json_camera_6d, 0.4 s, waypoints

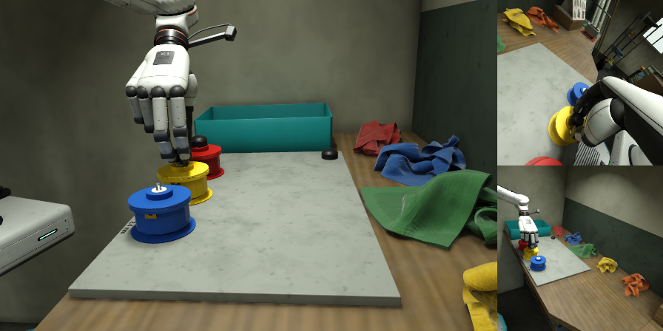R -127 -32 728, 5 95 30, -9 31 -95, 32, tips 21 37 177, 34 90 178, 9 91 178, -14 61 79, -31 60 72. Base. Camera 1095, -5 -95 -30
{"arm": {"position": [-0.127, -0.032, 0.728], "rotation": [0.994, -0.020, -0.106, -0.095, 0.308, -0.947], "gripper": 0.032, "thumb": [0.021, 0.037, 0.177], "index": [0.034, 0.090, 0.178], "middle": [0.009, 0.091, 0.178], "ring": [-0.014, 0.061, 0.079], "little": [-0.031, 0.060, 0.072]}, "base": [0.000, 0.000, 0.000]}

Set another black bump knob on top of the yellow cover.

{"arm": {"position": [-0.127, -0.029, 0.729], "rotation": [0.994, -0.020, -0.106, -0.095, 0.308, -0.947], "gripper": 0.017, "thumb": [0.021, 0.051, 0.174], "index": [0.033, 0.084, 0.176], "middle": [0.009, 0.084, 0.176], "ring": [-0.015, 0.061, 0.079], "little": [-0.031, 0.059, 0.072]}, "base": [0.000, 0.000, 0.000]}
